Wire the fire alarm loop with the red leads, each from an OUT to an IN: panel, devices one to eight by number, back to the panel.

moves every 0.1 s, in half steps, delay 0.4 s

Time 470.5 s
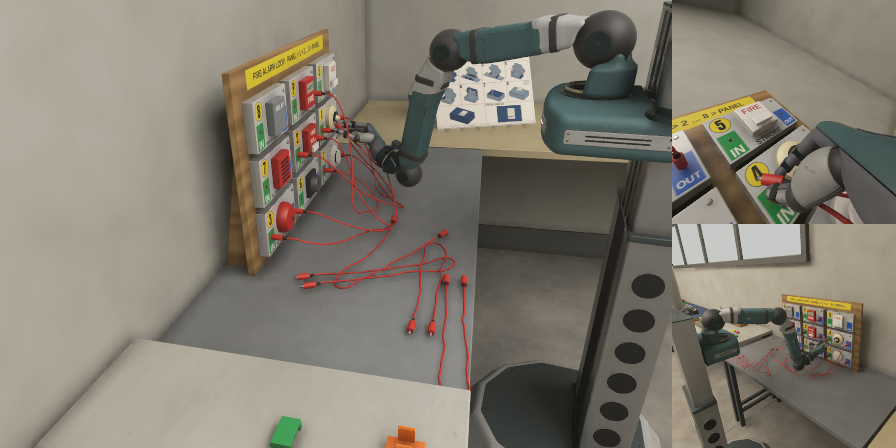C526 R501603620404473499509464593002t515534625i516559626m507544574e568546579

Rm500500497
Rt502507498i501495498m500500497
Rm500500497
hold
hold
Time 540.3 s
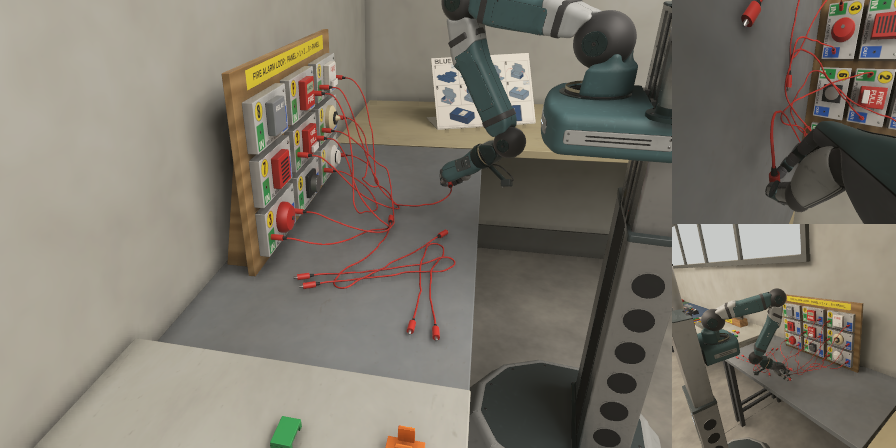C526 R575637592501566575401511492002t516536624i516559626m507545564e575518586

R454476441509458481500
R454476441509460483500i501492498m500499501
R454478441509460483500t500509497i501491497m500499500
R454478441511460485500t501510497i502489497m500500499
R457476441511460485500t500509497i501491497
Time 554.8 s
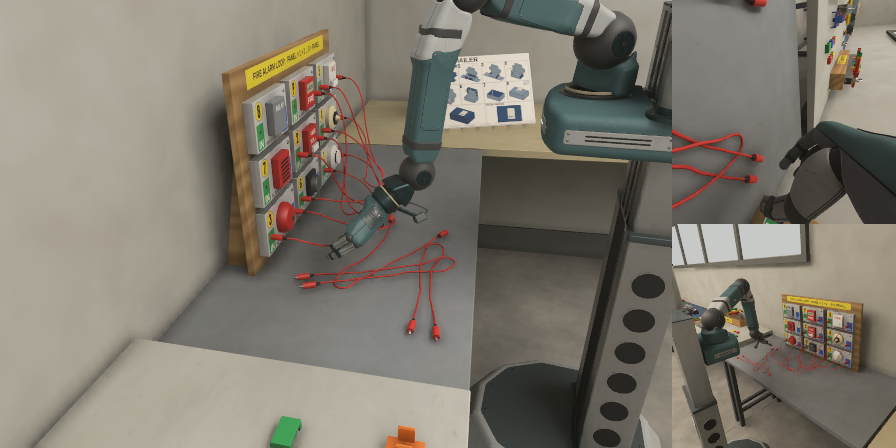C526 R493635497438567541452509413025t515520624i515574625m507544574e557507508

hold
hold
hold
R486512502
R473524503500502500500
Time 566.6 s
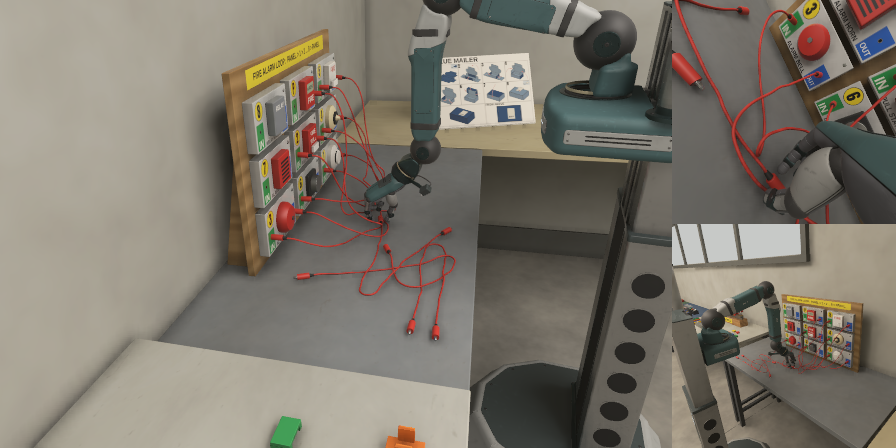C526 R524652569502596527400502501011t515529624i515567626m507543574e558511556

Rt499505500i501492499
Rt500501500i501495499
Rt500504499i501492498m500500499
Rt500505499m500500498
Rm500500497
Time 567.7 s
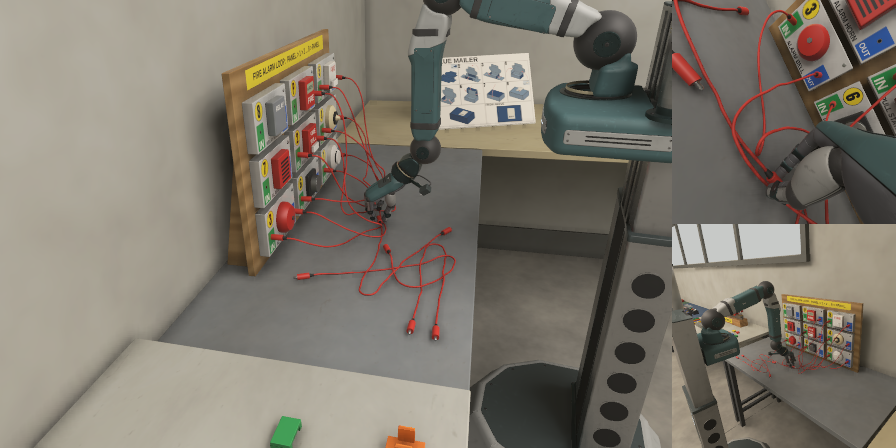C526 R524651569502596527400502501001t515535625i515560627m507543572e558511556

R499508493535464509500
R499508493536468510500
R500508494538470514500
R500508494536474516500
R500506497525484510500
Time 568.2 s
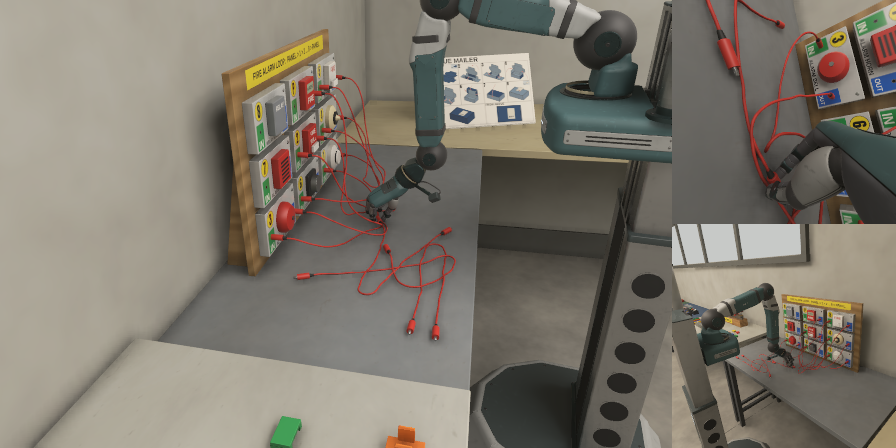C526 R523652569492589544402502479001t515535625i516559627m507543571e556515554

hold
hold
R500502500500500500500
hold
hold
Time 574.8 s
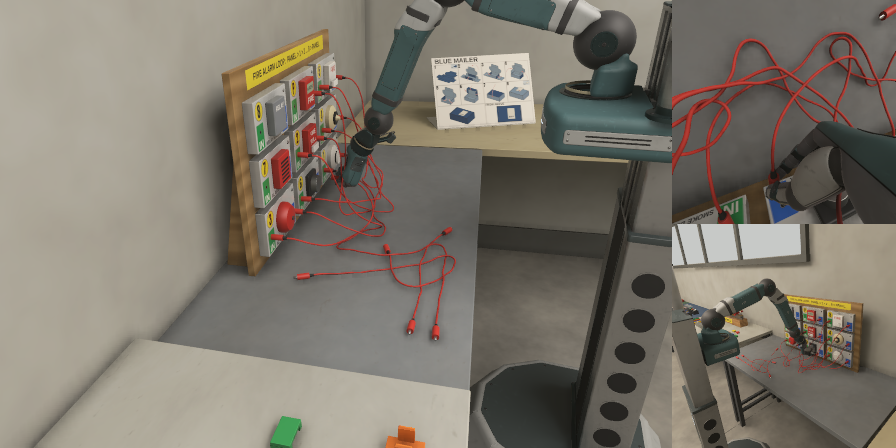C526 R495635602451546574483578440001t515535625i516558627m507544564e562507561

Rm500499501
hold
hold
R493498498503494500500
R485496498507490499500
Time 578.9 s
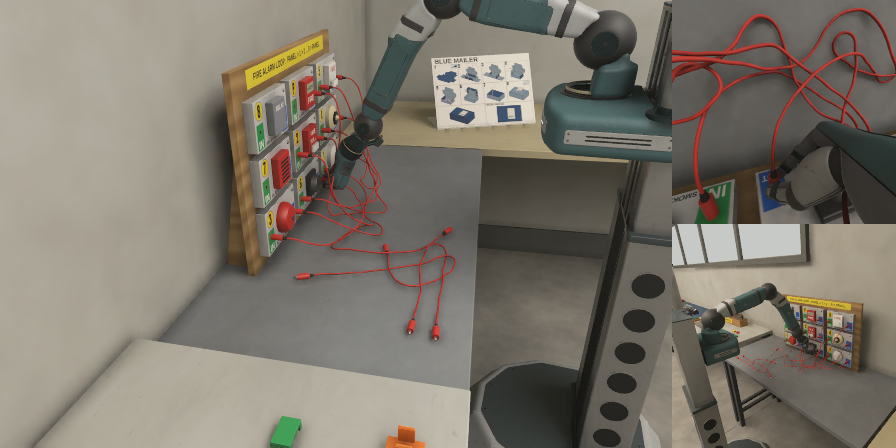C526 R488635603444540573485581444001t515535625i516557626m507545563e559514561

Rt500497499i500504499m499499506
Rt500494499i499508499m499499506
R506500503503498500500t500493500i499508500m500499505
R515502505506496500500i499506500m500500502
R520504504507494502500t500498500i500502500m500500502
R518502499508492500500m500500502
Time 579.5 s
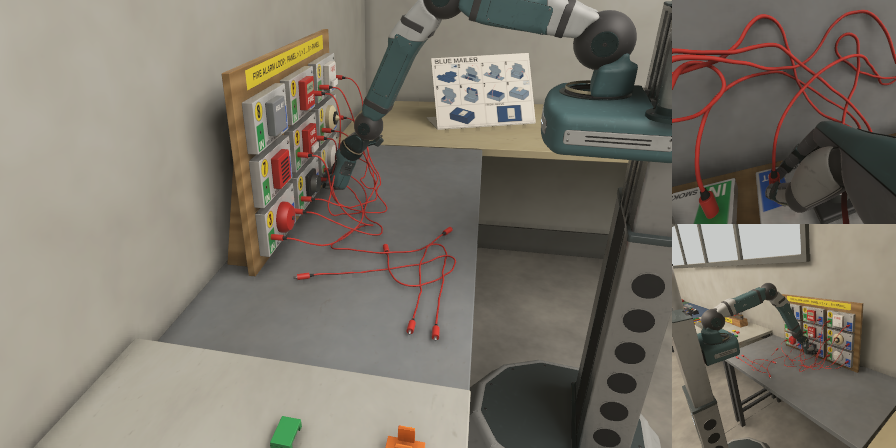C526 R487635603444540572486582444003t515534624i516559626m507545566e559514561

R514502498506494500500m500500502
R508500500503498500500m500500502
Rm500500502
R501500501
hold
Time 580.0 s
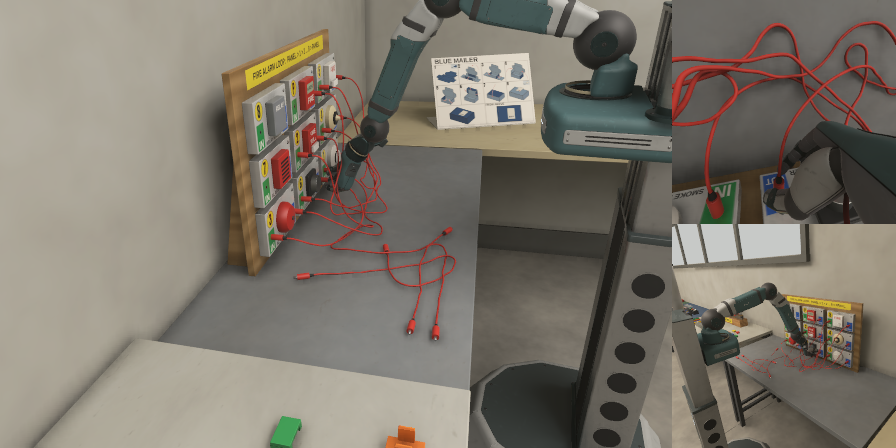C526 R491636603440536572488584448012t515528624i515566625m506544571e560513562

hold
R500502497
R499502496500498500500t500504500i500495500
hold
Rt500504500i500495500
Rt500503500i501495500
Rt500503500
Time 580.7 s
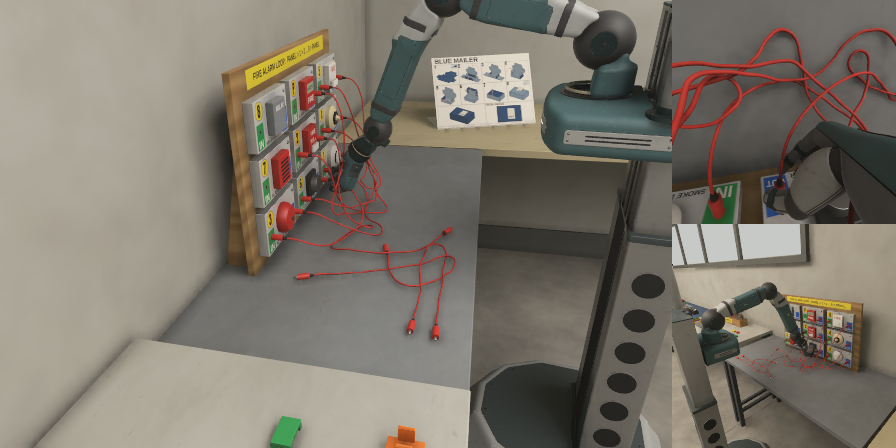C526 R492636603439535571488585448012t515528624i515566625m506544574e560513562

Rt499503500i500498500
Rt500502500i500497499
Rt500507498i501492497m500499498
Rt500501500i500498500m500499500
R497500500t501505499i501495499m500500499
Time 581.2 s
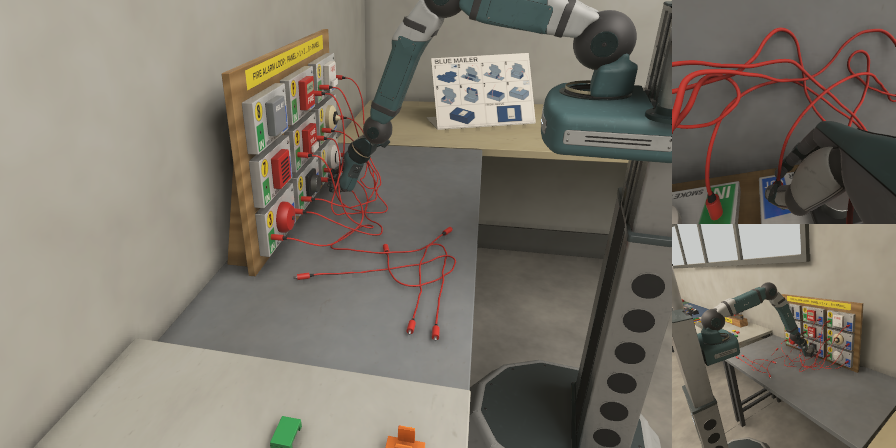C526 R492636603439535571489585449003t516533624i516559626m506544574e560513562

R494498503t501510497i502490497m500500497
R491496505t501513495i502487494
R487496507t501514495i502486494m500500497
R483496508i502487495m500500497
R480496508m500500497
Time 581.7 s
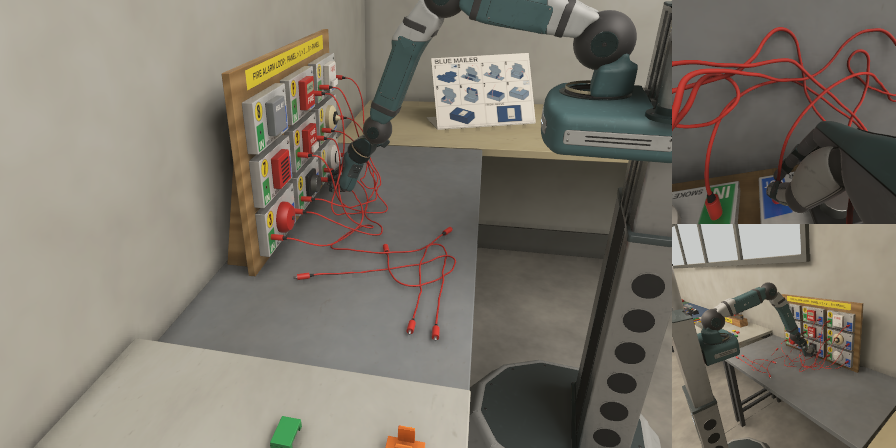C526 R491636603439535571489585449000t516537624i516555625m506543573e560513562

R476494509m500500497
R477494507
R480494508m500500497
R480494508
hold
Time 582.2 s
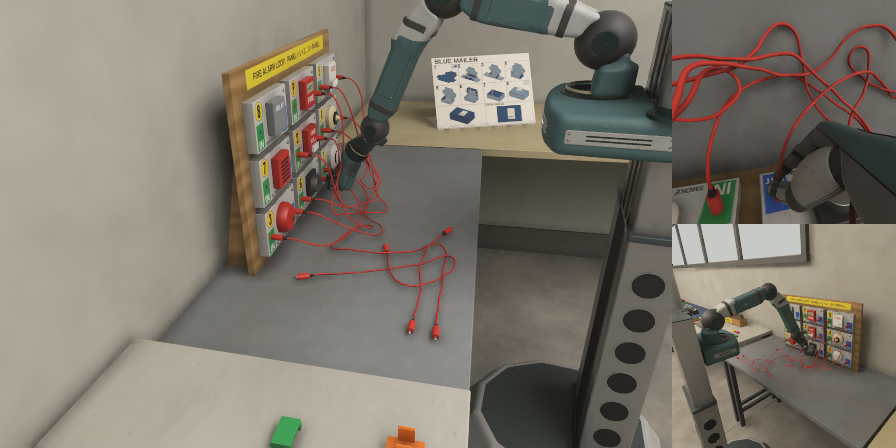C526 R490636604439536571489585448000t517538623i517554624m507544568e560513562

Rm500501498
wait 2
R486494505
R493496504
R499498501
R504498499t500512496
R503498500t500507498i501493497m500500502
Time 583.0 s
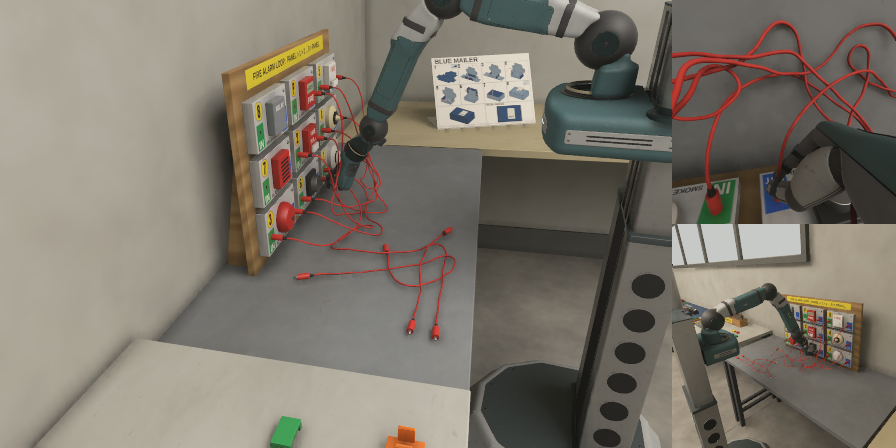C526 R490636604439536571490585448000t517538623i517554625m507545563e560514562

R503498500t499498500i499503500m500500504
Rt499491501i498510501m500497508
Rt499490501i498511501m500499509
Ri499509500
Ri500503500
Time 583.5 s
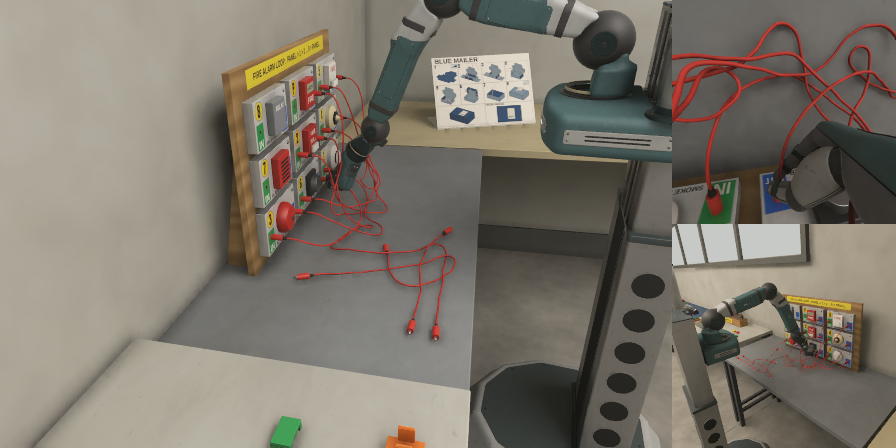C526 R490636603439535571489585449000t516538623i517554625m507545563e560513562

Rt500499500
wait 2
R512496489
R524490478
R537486475
R545486475
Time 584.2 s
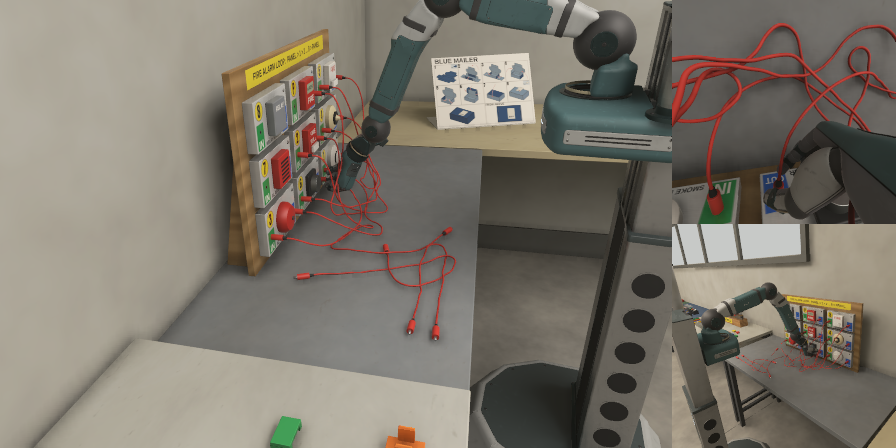C526 R491635603439535571489585449011t515528624i515566626m507544574e560513562

R558490477
R569488478
R577488478500502500500
R576490479
R547494489500502500500
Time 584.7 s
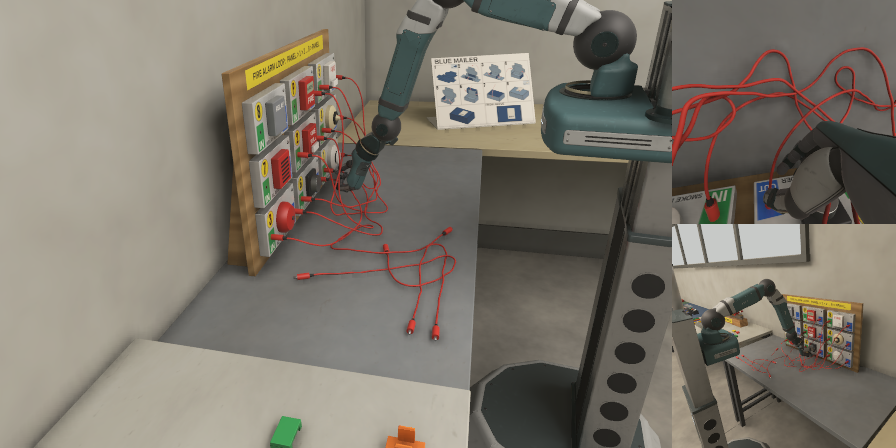C526 R498633598438535571489585448011t515528624i515566626m507544574e561507560

hold
R501500501
hold
R501500501
R501502501
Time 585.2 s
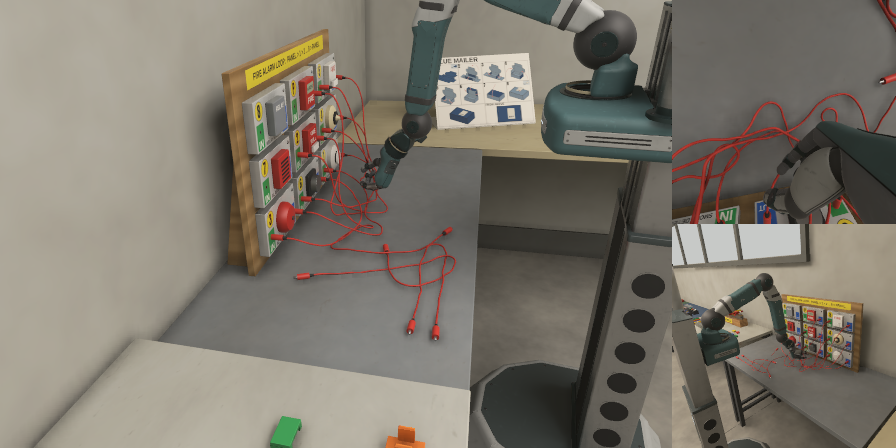C526 R516630592439535572488585449011t515528624i515566626m507544574e565500560

Re493502504
Re488500505
Re488500505
R500502500e488500505
Re490498504
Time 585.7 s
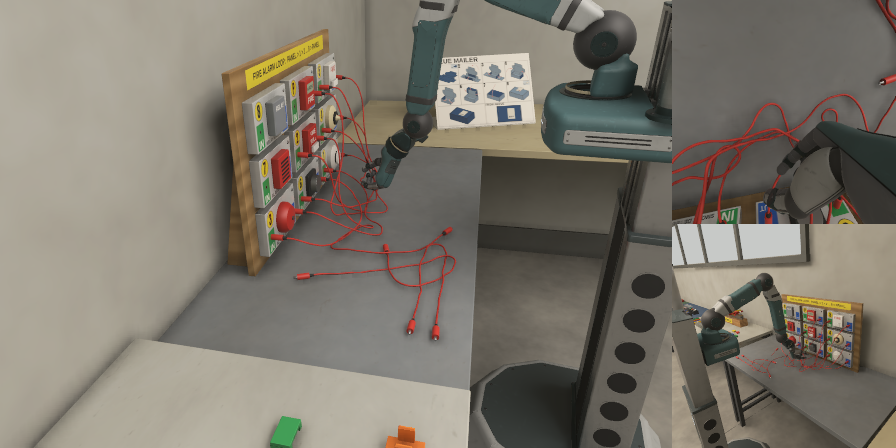C526 R516630593440535572488585449011t515528624i515566626m507544574e565500560

Re491498502
R501500499
hold
hold
hold
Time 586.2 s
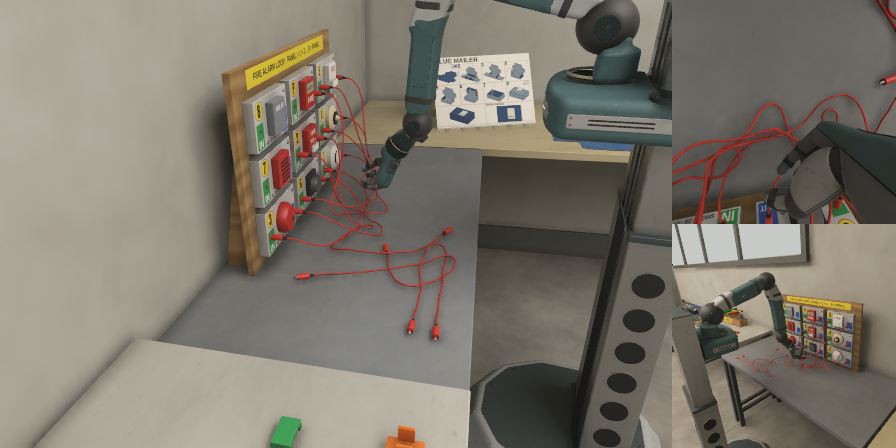C526 R516630593440535572488585449011t515528624i515566626m507544574e562499562

hold
R518498484483522508500
R535496468464546517500
R543494464458556519500
R543496464458556519500t500499500i500501500
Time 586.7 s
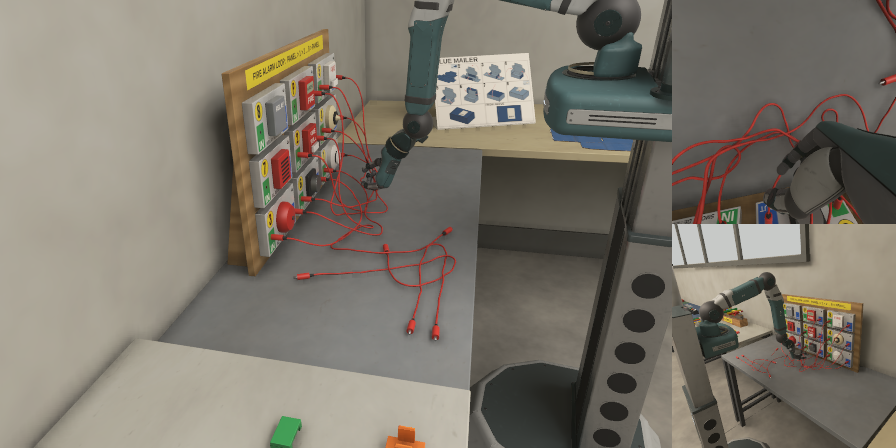C526 R516630593440535572488585449011t515528624i515566626m507544574e561499562

R543496464458556519500
R544496465458556519500
R543496466457558518500
R544496468457558518500
R544496468457558518500
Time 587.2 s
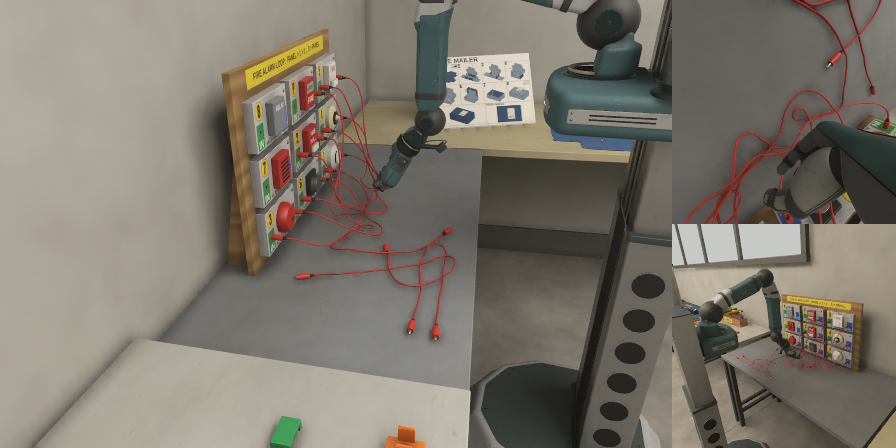C526 R527630585466553578451561438012t515528624i515566626m507544574e562495559

R545496469457560518500
R544496471458562519500
R547500471458562519500t500499500i500501500
R547502471458560519500
R547502471460562518500
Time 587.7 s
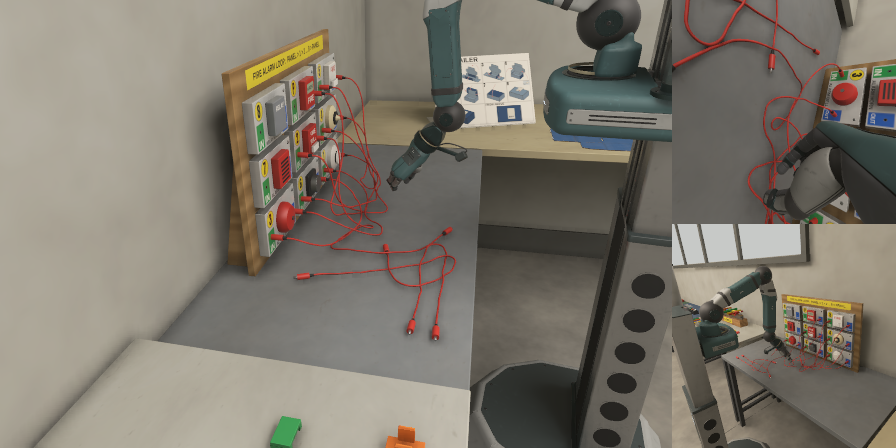C526 R540630575495578562413527459013t515527624i515566626m507544574e563491558

R548504472458562519500
R551508473458562519500
R551510473458562519500
R551510473461562520500
R551514473461558520500
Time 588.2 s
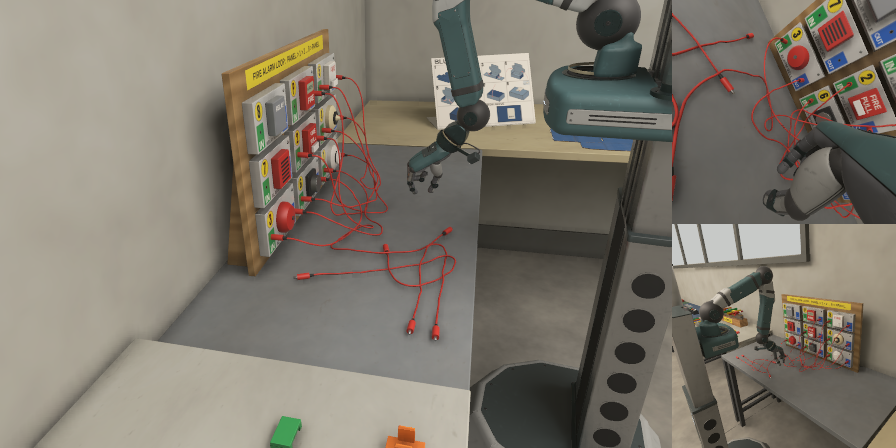C526 R553631565505597525401502510014t515527624i515567626m507544574e564491560

R548520472465554518500
R539536478474540513500
R530548483485524508500
R517534489493510504500
hold
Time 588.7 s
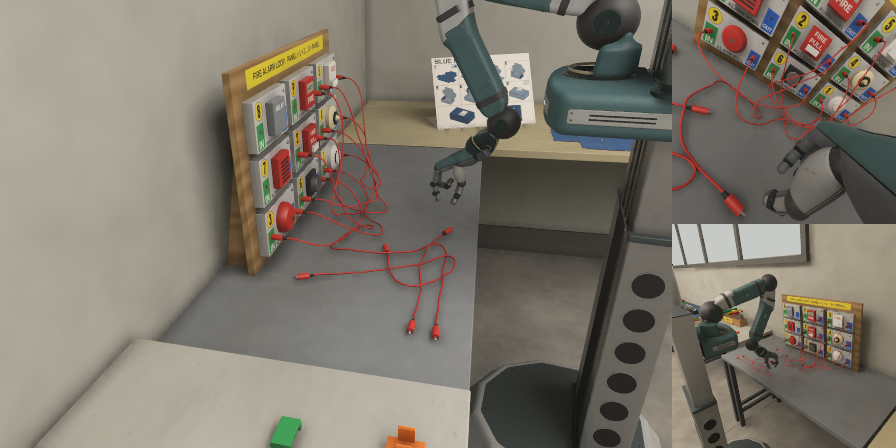C526 R567634556490599488422499563014t515527624i515567626m507544574e562502565

hold
hold
hold
R483520494500494500500
R469536487500490500500
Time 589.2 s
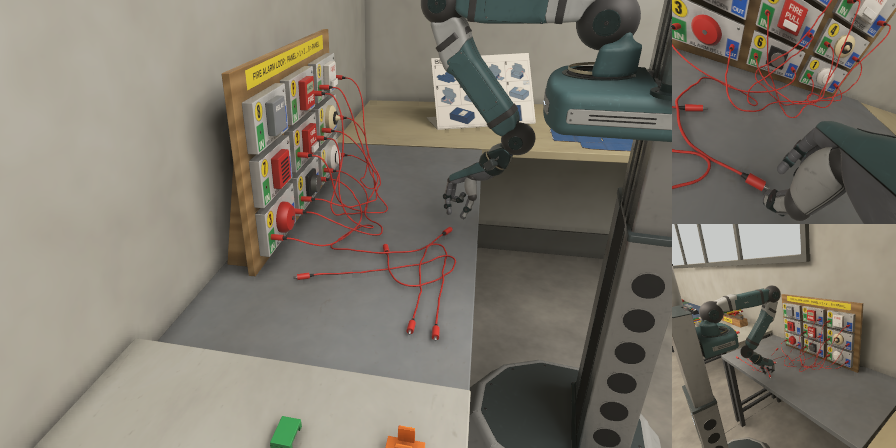C526 R572641552482596480433503574014t515527624i515567626m507544574e559517567

R472540487500490500500
R481536491500494500500
R490528495
R497520500
R500512500
hold
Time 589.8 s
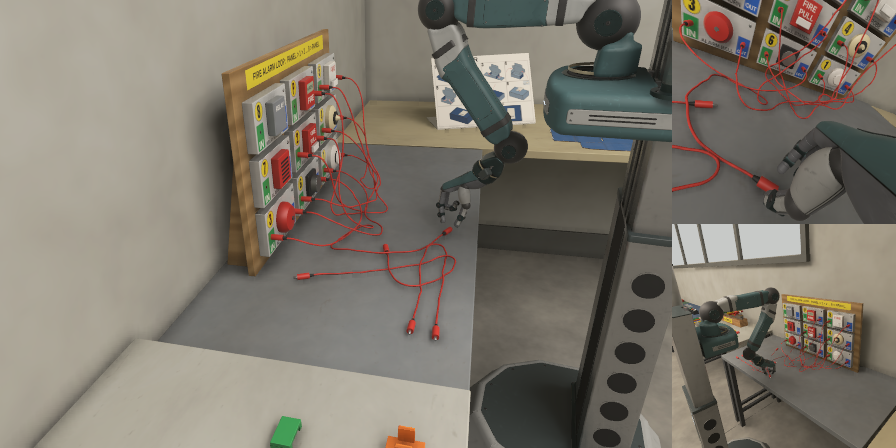C526 R567647551483596479429503570014t515527624i515567626m507544574e557521563

Rt501505500i500495500
hold
Rt500505500i500494500
Rt500504500i500493500
Rt500504500i501493500
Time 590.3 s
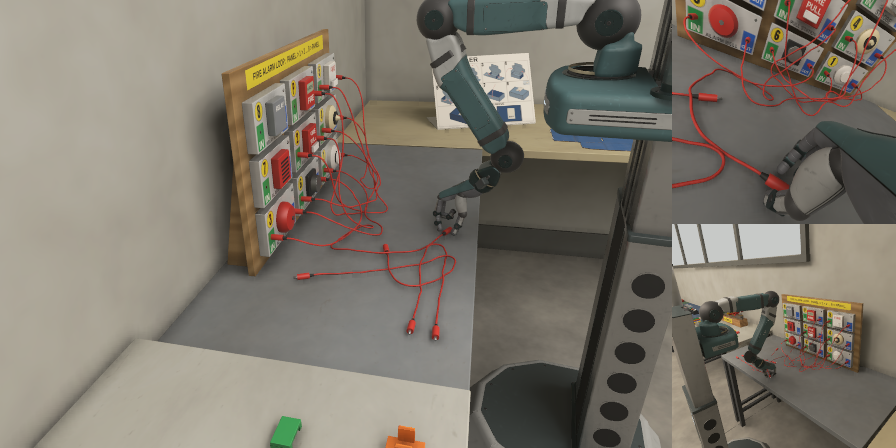C526 R566652550483596479428502569014t515527624i516567625m507544574e556525562

Rt500504500i501492499
Rt500504500i501491499
Rt500501500i500495499
Rt500503499i500495498m500500499
Rm500500498
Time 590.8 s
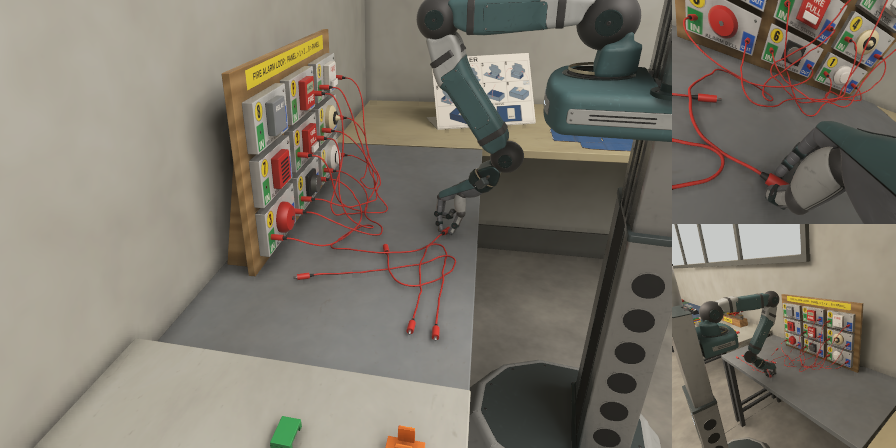C526 R565652550483596479428502569005t515533624i515562627m507544574e556525562

Rt500503499m500500497
hold
hold
R496502498510482491500
R492502500521464484500
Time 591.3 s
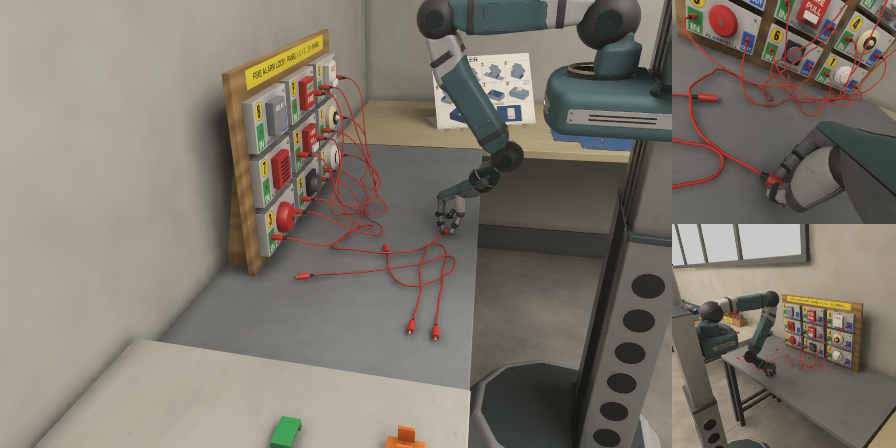C526 R566652550483596479428502569002t515534625i516559626m507544573e556525562

R489502499525458483500
R489502499525456486500
R489502499526456487500
R489502497526456490500
R489502497527454491500
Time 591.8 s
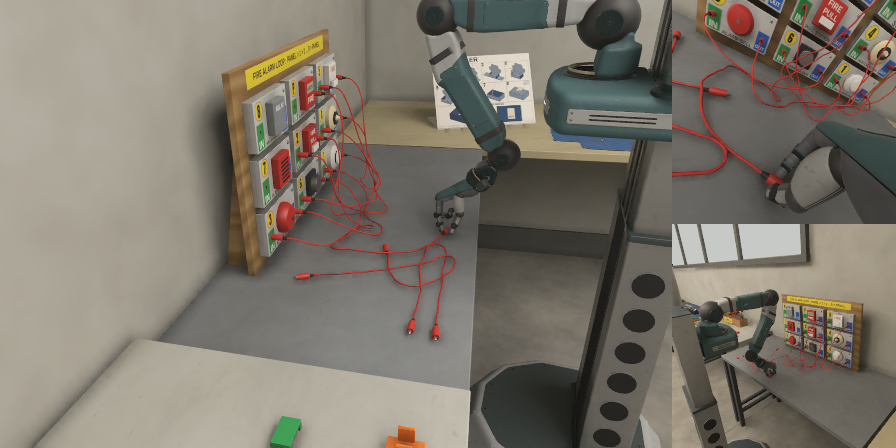C526 R565652550491598485420502559003t516533625i516558625m507544571e556523561

R490502495529454493500
R493502495529456496500
R493502495528458498500
R493504493531458501500
R496504493531458504500
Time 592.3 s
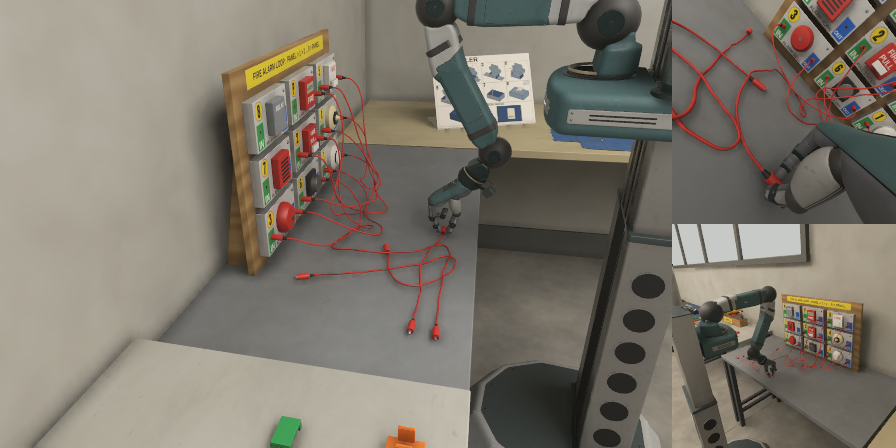C526 R563652551504600509403502522003t516532625i516557625m507544571e555518556

R496504493532460506500
R496504493534460507500
R499506493535462511500
R499506493535466514500
R500506494536468519500
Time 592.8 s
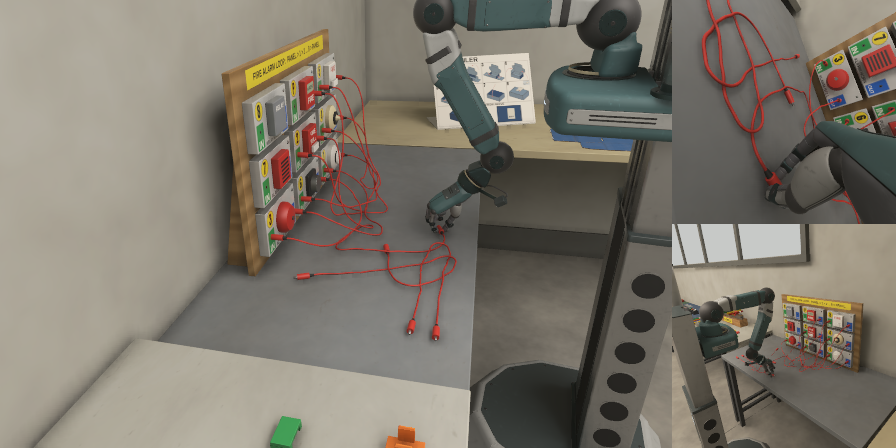C526 R561652551495593536401502483003t515532625i516557625m507544571e553522551

R500506494536472519500
R502504496521484511500
R501502499507494505500
hold
hold
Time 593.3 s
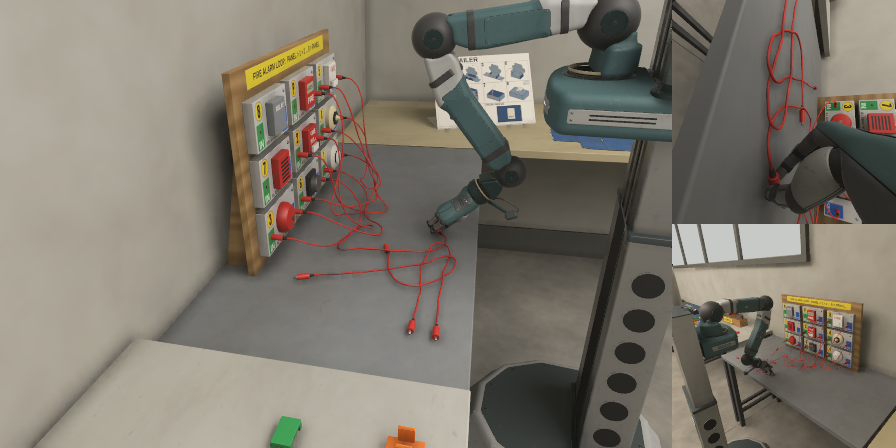C526 R560652550469575559412502452003t515532625i516557625m507544571e552535546

hold
Rt502506498m500500499
Rt502509498i501495499m500500498
Rm500500497
R500498500t502508498m500500497
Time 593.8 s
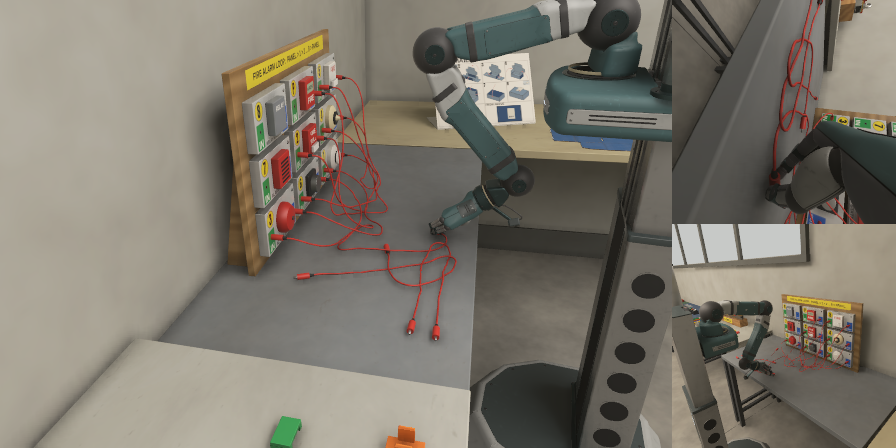C526 R559652549461567563416502446003t515532625i516558625m507544571e552541545

R500484500t502509497i501493498m500500497
R499466499t502507498i501493498m500500497
R496448498501498499500t501507498
R490438495503496497500
R470438482505486493500t500507498
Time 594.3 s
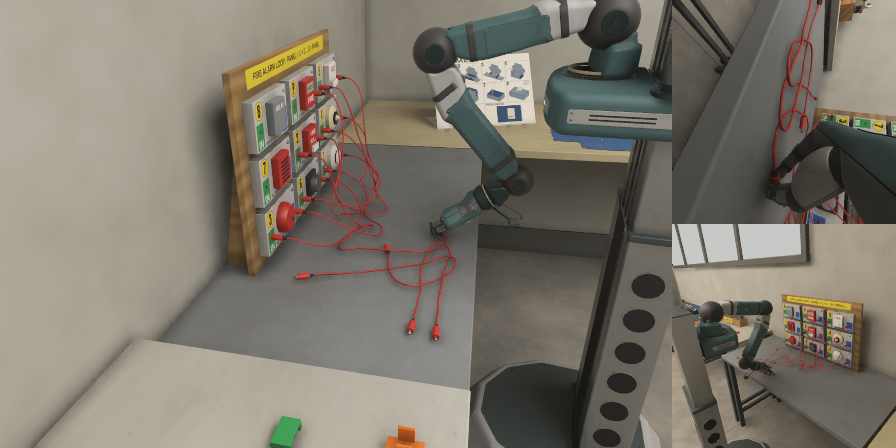C526 R560652549461567563416502446002t515534625i516558626m507544568e552540545

R446442465509476489500
R433444456512470486500
R427444450513468485500
R424446450515468486500
R424448450515470486500
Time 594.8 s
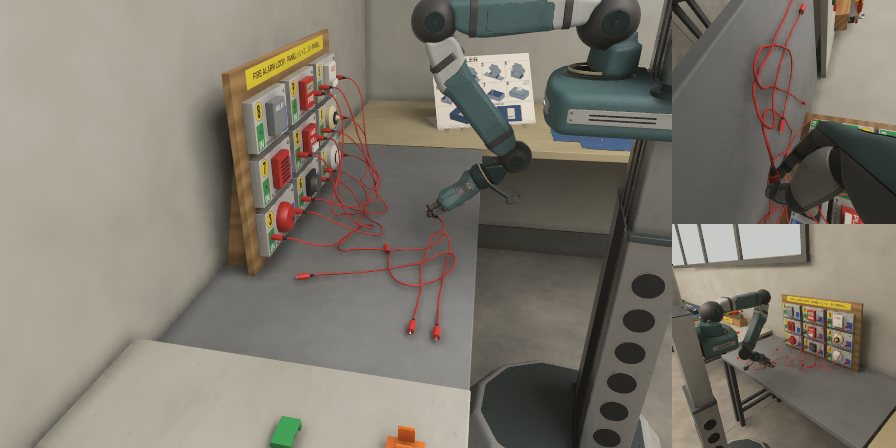C526 R554637546459567562421507439002t516534624i516558626m507544565e551524542

R422450447513470485500t501509497i501491497m500501499
R420452446513470485500t501510497i501490497m500501498
R420456446515472486500t501512496i502488496
R420460446515472486500t501513496i502487496
R419462444516472485500t501514495i502486495
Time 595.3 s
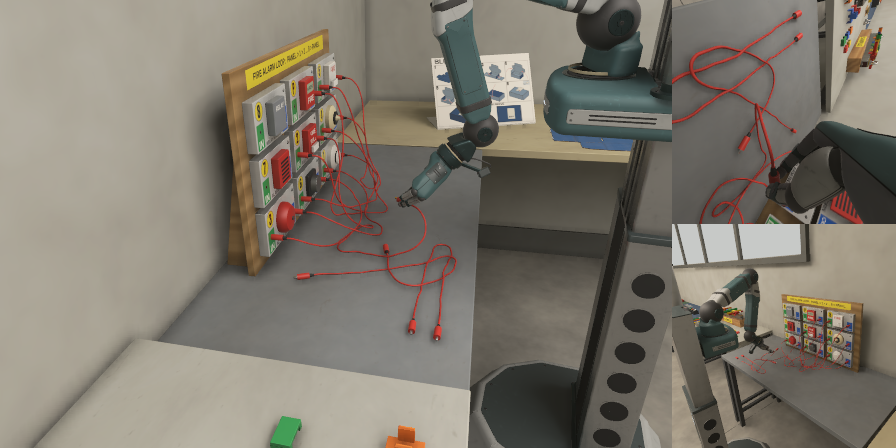C526 R534622533450565558444526422002t516534624i516558626m507544565e556493527

R419464444515472486500
R419468450513476488500
R420474457512480489500
R423478470509486492500
R426484481506490495500
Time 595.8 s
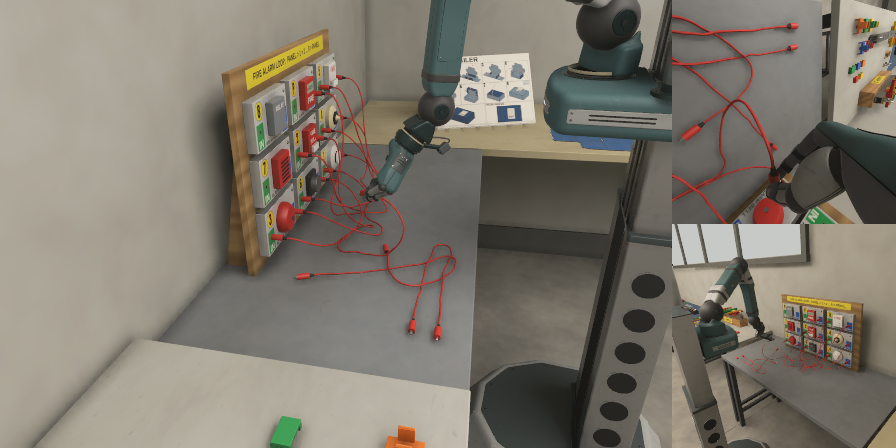C526 R511610519444564553471545415001t515535624i516558626m507545563e566477518

R427490494504496496500
R429494505
R430498512501504499500
R431500517500506500500
R433500518499506501500
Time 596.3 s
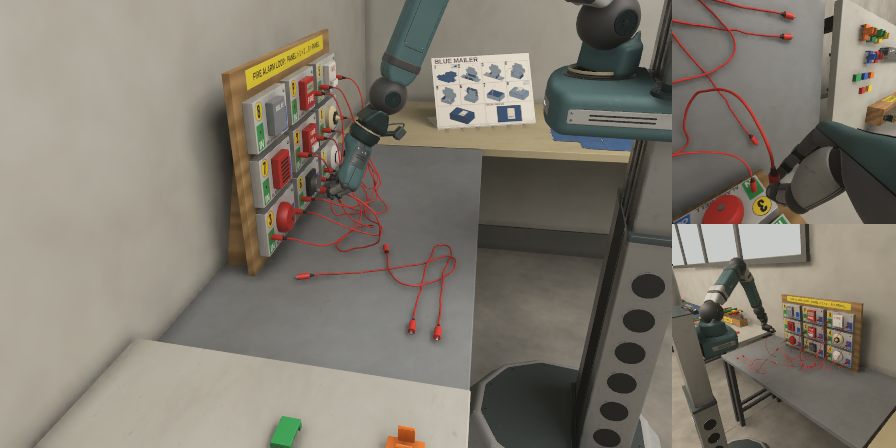C526 R489604510441563550487554417001t515535624i516558626m507545563e566477515

R438500518500504500500
R461500511500502500500
hold
Rt501512496i502489496m500500499
Rt501508498i501493498
